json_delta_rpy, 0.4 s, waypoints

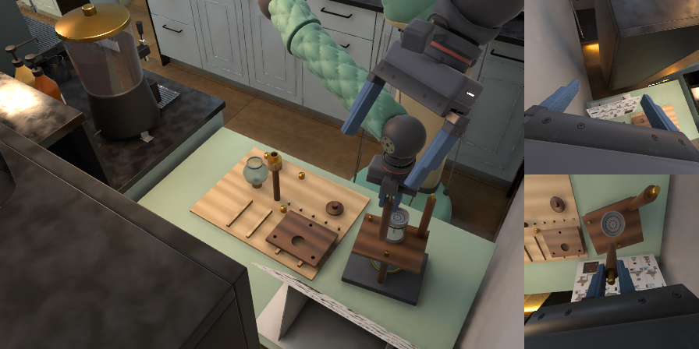R 838 229 336, 0 -1 -100, -13 99 0, 20. L 1131 300 772, 56 -20 -81, -40 -91 -5, 110. Camera 1533 450 1164, -53 -46 -72, -60 80 -7

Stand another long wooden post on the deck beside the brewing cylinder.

{"right": {"position": {"x": 7.2, "y": 24.2, "z": -3.1}, "rotation": {"roll": 0.3, "pitch": -0.3, "yaw": 0.0}, "grip": 0.00}, "left": {"position": {"x": 0.3, "y": -1.4, "z": 0.3}, "rotation": {"roll": 0.1, "pitch": 0.0, "yaw": 0.0}}}
